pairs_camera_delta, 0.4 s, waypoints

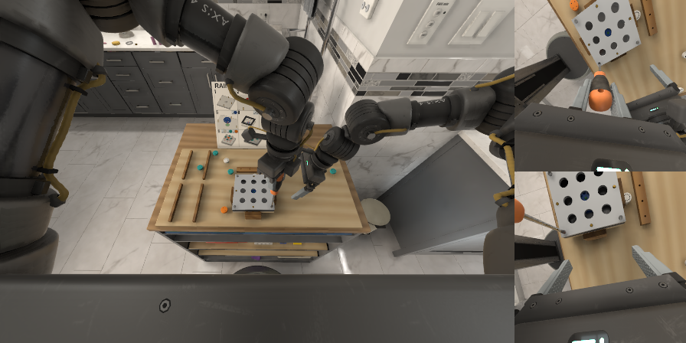R 130 35 609, -42 52 74, 1 -81 58, 110. L 53 26 474, 0 59 81, 67 -60 43, 33. Base. Head 0 54. Camera 646, 0 -58 -81

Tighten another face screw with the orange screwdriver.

R: position x=+0 y=+0 z=+0 | L: position x=+1 y=-4 z=-6 rotation rx=+0.0 ry=+0.0 rz=-0.3 grip=-33 | base forward=+0 left=+0 turn_left=+0.0
